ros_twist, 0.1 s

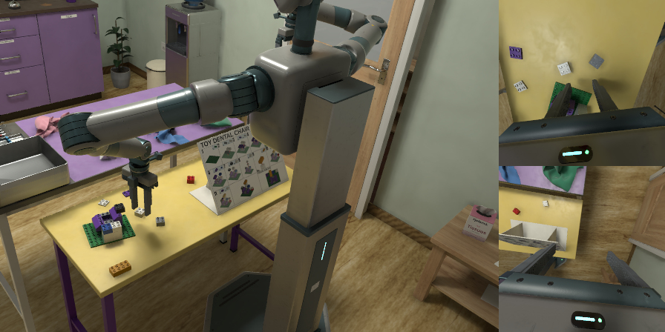R 445 -420 466, 0 0 -100, 0 -100 0, 128. L 386 371 77, 0 0 -100, -97 -25 0, 52. Base. Camera -763 1055 1134, 57 -62 -54, -69 -72 9

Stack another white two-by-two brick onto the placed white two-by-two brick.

right_twist: {linear: {x: 0.000, y: 0.000, z: 0.000}, angular: {x: 0.00, y: 0.00, z: 0.00}}
right_gripper: {position: 0.128}
left_twist: {linear: {x: 0.132, y: -0.054, z: -0.086}, angular: {x: -0.02, y: -0.02, z: 0.54}}
left_gripper: {position: 0.052}
cmd_vel: {linear: {x: 0.000, y: 0.000}, angular: {z: 0.00}}
